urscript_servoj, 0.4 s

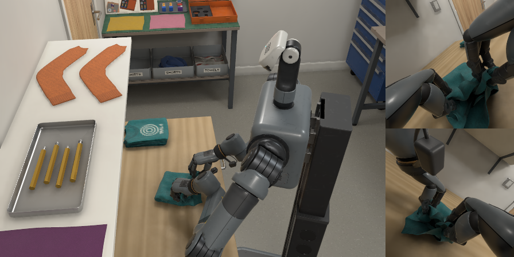R joints -19 47 -53 127 -39 -40 72, 356 -76 68, 26 19 -95, 92 24 31, 1, tips 17 38 123, 24 55 125, 6 56 126, -13 48 122. L joints 28 47 -88 119 -19 -64 100, 394 13 36, 11 -16 -98, -98 14 -14, 3, tips 17 -34 124, 24 -53 126, 6 -54 126, -13 -52 122. Torso joints 735. Base. Camera 49 1025 1273, 22 -74 -64, -96 -27 -2
servoj([-0.3311, 0.8148, -0.9240, 2.2203, -0.6774, -0.6986, 1.2556]) # right
rq_move(251) # right
set_thumb([0.017, 0.038, 0.123]) # right
set_index([0.024, 0.055, 0.125]) # right
set_middle([0.006, 0.056, 0.126]) # right
set_ring([-0.013, 0.048, 0.122]) # right
servoj([0.4804, 0.8194, -1.5291, 2.0732, -0.3289, -1.1176, 1.7523]) # left
rq_move(246) # left
set_thumb([0.017, -0.034, 0.124]) # left
set_index([0.024, -0.053, 0.126]) # left
set_middle([0.006, -0.054, 0.126]) # left
set_ring([-0.013, -0.052, 0.122]) # left
set_torso([0.735])
set_base([0.000, 0.000, 0.0000])

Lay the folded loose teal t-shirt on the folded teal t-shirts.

servoj([-0.3307, 0.8157, -0.9242, 2.2209, -0.6763, -0.6986, 1.2550]) # right
rq_move(255) # right
set_thumb([0.022, 0.074, 0.104]) # right
set_index([0.022, 0.032, 0.114]) # right
set_middle([0.006, 0.040, 0.118]) # right
set_ring([-0.013, 0.048, 0.121]) # right
servoj([0.4757, 0.8199, -1.5312, 2.0771, -0.3352, -1.1217, 1.7528]) # left
rq_move(82) # left
set_thumb([0.017, -0.006, 0.123]) # left
set_index([0.027, -0.087, 0.124]) # left
set_middle([0.006, -0.089, 0.123]) # left
set_ring([-0.016, -0.086, 0.121]) # left
set_base([0.000, 0.000, -0.0002])
